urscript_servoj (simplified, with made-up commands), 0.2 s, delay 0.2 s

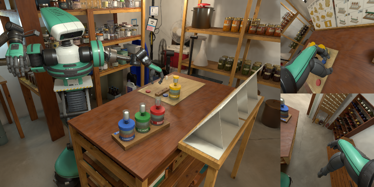R joints 98 64 -47 128 -94 108 -122, 376 -210 357, 0 0 -100, 100 0 0, 96, tips 15 -12 123, 21 106 124, 4 106 125, -13 107 122, -28 104 102. L joints -16 72 40 117 42 -113 82, 360 550 184, 1 0 -100, -14 -99 0, 34, tips 15 -22 125, 24 -71 126, 6 -71 125, -10 -40 66, -21 -39 59. Torso joints 286. Base. Camera 1440 76 686, -85 28 -45, 31 95 0
right: servoj([1.7119, 1.1156, -0.8146, 2.2304, -1.6364, 1.8928, -2.1328])
right: rq_move(0)
right: set_thumb([0.015, -0.012, 0.123])
right: set_index([0.021, 0.106, 0.124])
right: set_middle([0.004, 0.106, 0.125])
right: set_ring([-0.013, 0.107, 0.122])
right: set_little([-0.028, 0.104, 0.102])
left: servoj([-0.2740, 1.2526, 0.6967, 2.0434, 0.7305, -1.9703, 1.4262])
left: rq_move(165)
left: set_thumb([0.015, -0.022, 0.125])
left: set_index([0.024, -0.071, 0.126])
left: set_middle([0.006, -0.071, 0.125])
left: set_ring([-0.010, -0.040, 0.066])
left: set_little([-0.021, -0.039, 0.059])
set_torso([0.286])
set_base([0.000, 0.000, 0.0000])

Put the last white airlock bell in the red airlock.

right: servoj([1.7141, 1.1135, -0.8145, 2.2288, -1.6370, 1.8951, -2.1332])
left: servoj([-0.5124, 1.0127, 1.0206, 2.0803, 0.5672, -2.0006, 1.2940])
left: set_little([-0.022, -0.039, 0.059])
set_base([0.000, 0.000, 0.0003])
